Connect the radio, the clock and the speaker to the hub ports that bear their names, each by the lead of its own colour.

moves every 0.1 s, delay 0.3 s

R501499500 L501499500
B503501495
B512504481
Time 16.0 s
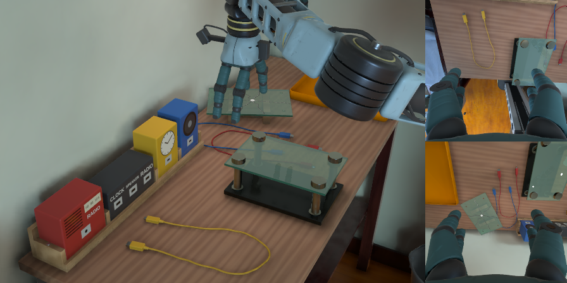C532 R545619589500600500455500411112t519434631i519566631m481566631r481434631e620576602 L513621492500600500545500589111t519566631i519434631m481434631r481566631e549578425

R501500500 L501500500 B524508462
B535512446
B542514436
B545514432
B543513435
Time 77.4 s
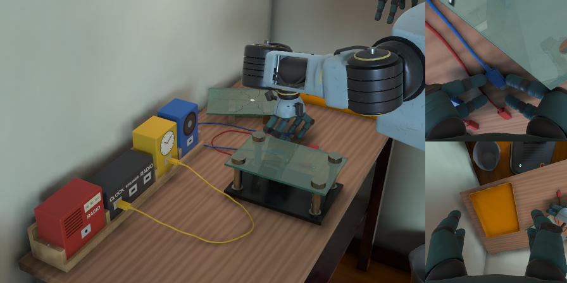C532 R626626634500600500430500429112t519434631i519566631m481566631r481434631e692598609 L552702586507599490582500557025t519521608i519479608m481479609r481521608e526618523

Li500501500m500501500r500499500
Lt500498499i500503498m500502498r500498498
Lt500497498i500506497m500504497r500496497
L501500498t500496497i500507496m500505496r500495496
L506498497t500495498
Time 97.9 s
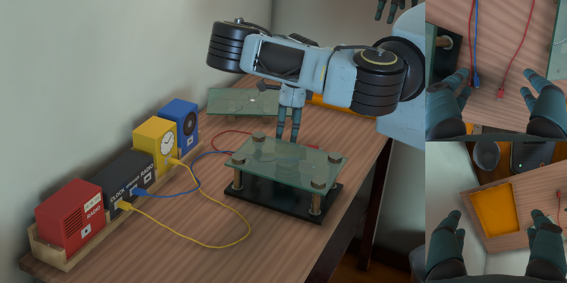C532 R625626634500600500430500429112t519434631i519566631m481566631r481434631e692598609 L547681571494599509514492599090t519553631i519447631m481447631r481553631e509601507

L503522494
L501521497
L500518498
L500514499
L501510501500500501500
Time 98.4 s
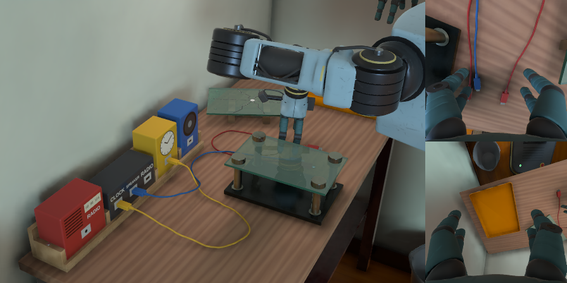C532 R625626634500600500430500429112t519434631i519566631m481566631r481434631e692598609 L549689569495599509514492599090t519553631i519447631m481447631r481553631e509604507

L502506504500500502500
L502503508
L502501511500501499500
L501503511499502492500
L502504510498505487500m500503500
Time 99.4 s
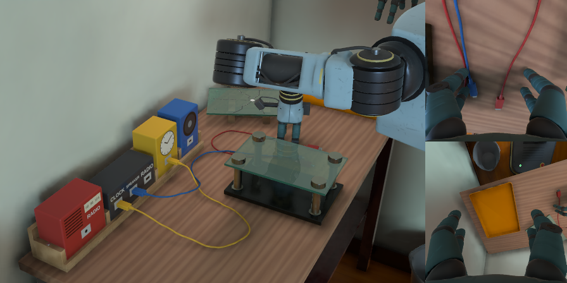C532 R625626634500600500430500429112t519434631i519566631m481566631r481434631e692598609 L550695574504600506519493598090t519553631i519447631m481444630r481553631e512611510

L512500502502522500500m500507502
L508496500502515500500
L503491498501507500500t500494500i500507500m500504501r500494500
L497486495500497501500t500488494i500513494m500501500r500488495
L491484492499489502500t500488493i500513493r500488494
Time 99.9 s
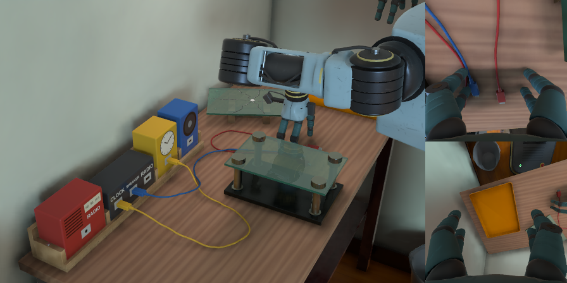C532 R626626634500600500430500429112t519434631i519566631m481566631r481434631e692598609 L556695577508600504552493585090t519553631i519446631m481446631r481553631e514612513

L485488489498481504500t500484484i500516485r500486486e493488493
L482494488497476504500t500485485i500516485m500499500r500484484e495491495
L482499489496476504500t500488487i500513487r500487486e497493497
L485500491496480503500t500491492i500509491r500490490
L490500494498487503500t500498497i500506494r500493494
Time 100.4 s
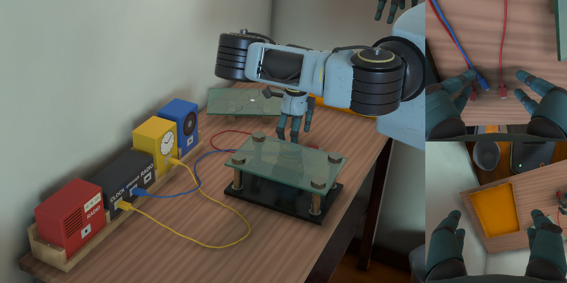C532 R626626634500600500430500429112t519434631i519566631m481566631r481434631e692598609 L553690574504600503543495590055t519535620i519463622m481448631r481538623e513608512

Lt500497498i500502497r500498497
Lt500498499i500502498r500498498
Lt500499499m500504500
Lt500496498i500506497m500515501r500494497
Lt500499500i500501500m500509498r500498500
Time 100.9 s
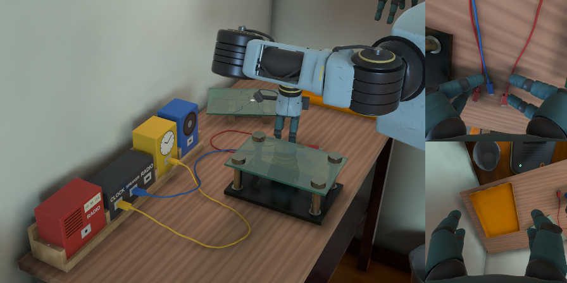C532 R625626635500600500430500429112t519434631i519566631m481566631r481434631e692598609 L548690572500600500522500598033t519525610i519475610m481447631r481525610e511606510

Lm500511488
Lt500501501m500514482
L501500498500499500500t500503501i500497501m500515481r500503501
L502500496500492500500i500497501m500512487
L503500494500485501500m500506492
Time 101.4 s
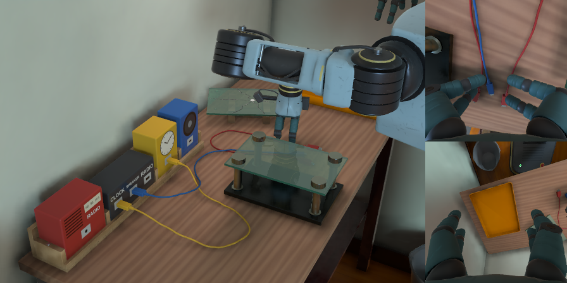C532 R625626634500600500430500429112t519434631i519566631m481566631r481434631e692598609 L548690572500600500521500598028t519522609i519478609m481460627r481522609e511606510

L504499493500479502500
L504499493500478502500r500501500
L504499494500484502500
hold
hold
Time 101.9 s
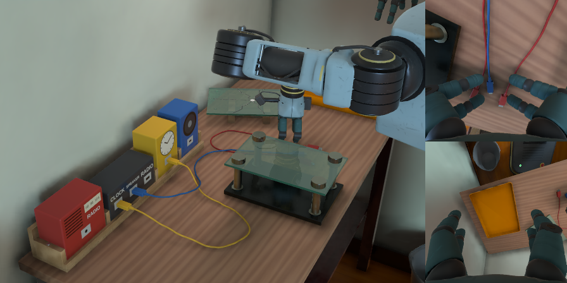C532 R625626634500600500430500429112t519434631i519566631m481566631r481434631e692598609 L549690570498600500504500600034t519525610i519475610m481474610r481525610e511606510

hold
hold
L500504497t500496499i500504499m500505499r500496499
L500510495
L500518493m500504500
L500523493t500498499i500503499m500503499r500497499
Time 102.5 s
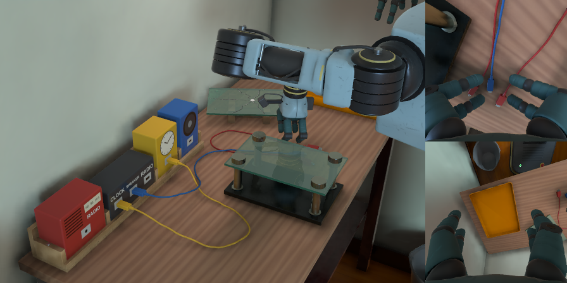C532 R625626634500600500430500429112t519434631i519566631m481566631r481434631e692598609 L550690569497600500494500600034t519525610i519475610m481475609r481525610e512606510

L499524495t500500501i500501500m500500501r500499500
L500522496t500498500i500503499m500503499r500497499
L500517498501500500500t500500501i500501500m500500501r500499500
L500512498
L500507499r500501501
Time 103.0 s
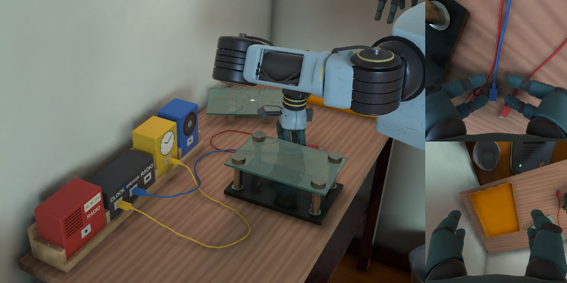C532 R625626634500600500430500429112t519434631i519566631m481566631r481434631e692598609 L550697567497600499494501600026t519521609i519479609m481480609r481521609e512610510

Lm500499500
hold
Lt500495500i500505501m500504501r500496501
hold
Lt500495500m500504501r500496501
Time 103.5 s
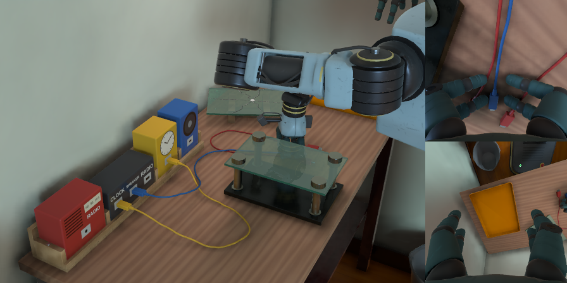C532 R626626634500600500430500429112t519434631i519566631m481566631r481434631e692598609 L550702567497600500494500600024t519521609i519480609m481480609r481520609e512612511

Lt500495500i500505500m500504501r500496501
Lt500495500i500505500m500504501r500495501
Lt500498500i500502500m500502501r500498501
Lt500498499i500503498m500503499r500497499
Lt500497497i500505496m500506497r500495497
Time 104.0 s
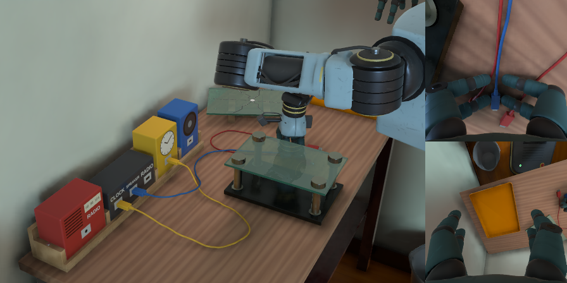C532 R626626634500600500430500429112t519434631i519566631m481566631r481434631e692598609 L550702567498600500494500600012t519514609i519486609m481485609r481515609e512612511

L499501498t500496497i500507496m500507496r500493496
L500497498
L500491498t500498499m500506497
L500480499t500499500i500501500m500505498r500495498
L500472499
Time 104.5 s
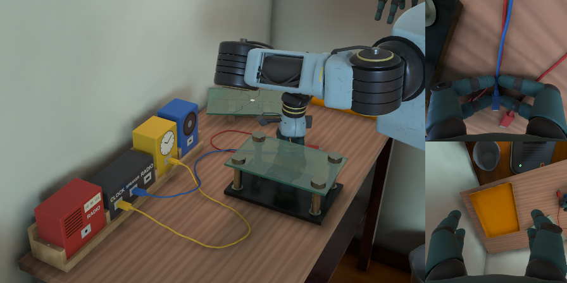C532 R626626634500600500430500429112t519434631i519566631m481566631r481434631e692598609 L550702567498600500494500600002t519510607i519491607m481487608r481513608e512612510

L500476499t500500501i500500501
L500486499m500504498r500495498
Li500499501r500496499
Lt500500501m500503499r500497499
Li500499501
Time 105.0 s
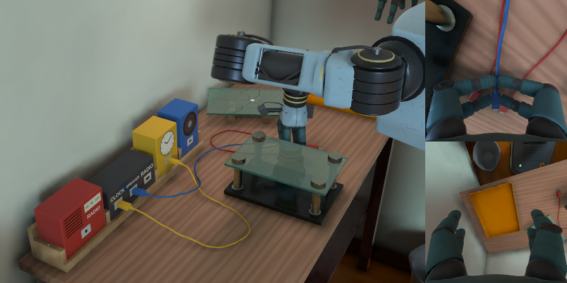C532 R626626634500600500430500429112t519434631i519566631m481566631r481434631e692598609 L550694567497600500494499600000t519509607i519493607m481487609r481513609e511608509

Lt500502501i500497502m500502500r500498499
Li500497502
Lm500503499r500497499
Lm500504499
hold
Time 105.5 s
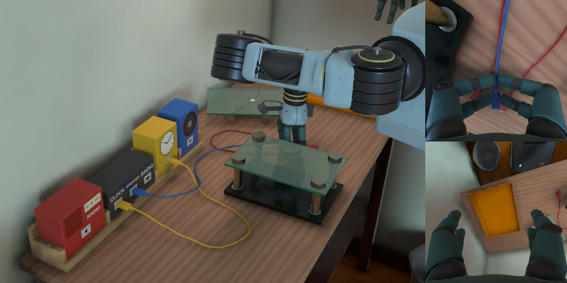C532 R625626634500600500430500429112t519434631i519566631m481566631r481434631e692598609 L550694567497600500494500600002t519510608i519491608m481487610r481513610e511608509

Lm500504498r500496498
L498495499m500504498r500495498
L495487501m500505497
L487479506500495500500r500495497
L478472513500486500500r500494497
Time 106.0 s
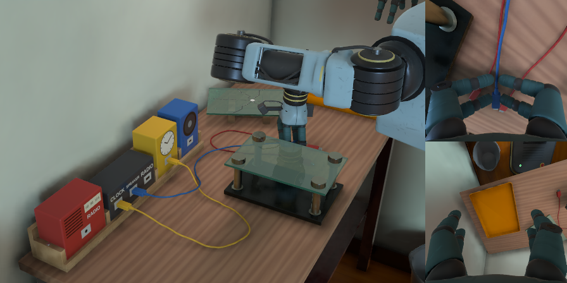C532 R625626634500600500430500429112t519434631i519566631m481566631r481434631e692598609 L550694567497600500494500600005t519511609i519489609m481487611r481513610e511608509

L471474517500475500500
L469481518500464500500m500506496r500494496
L470490516500457499500r500494496
L471496514500453499500e502501504
L470498510500453500500m500507495e501501502
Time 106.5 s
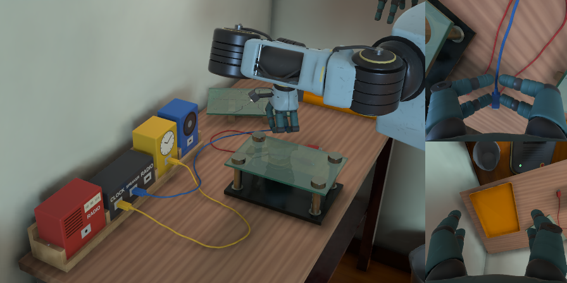C532 R626626634500600500430500429112t519434631i519566631m481566631r481434631e692598609 L542685572497600499476500597005t519511609i519489609m481487611r481513610e510604508

L468499506500453500500r500493495e499500499
L468499500501453500500
L468500494501452500500m500507495
L470499489501452500500
L470499485500452500500m500508494r500493495
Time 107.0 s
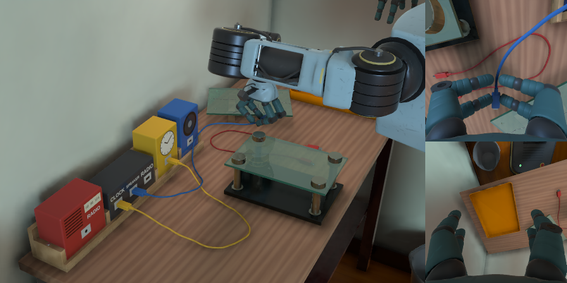C532 R626626635500600500430500429112t519434631i519566631m481566631r481434631e692599609 L529683577499600498420501560005t519511609i519489609m481487610r481512610e510604508

L471499483500452500500r500492494
L473500481500453500500
L474500480500453500500m500508494
L474500479500453500500m500509494
L474501478500452500500
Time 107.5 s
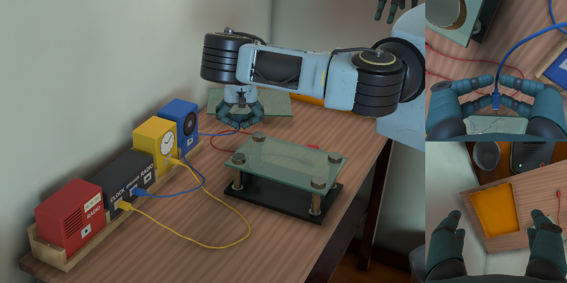C532 R625626634500600500430500429112t519434631i519566631m481566631r481434631e692599609 L516683572501600499400501493005t519511609i519489609m481488610r481512610e506604501

L474502478500452500500r500491494
L474505478501456500500
L473510477501462500500m500510494e494500480
L477515480500473500500m500510493
L484520486500485500500r500491493
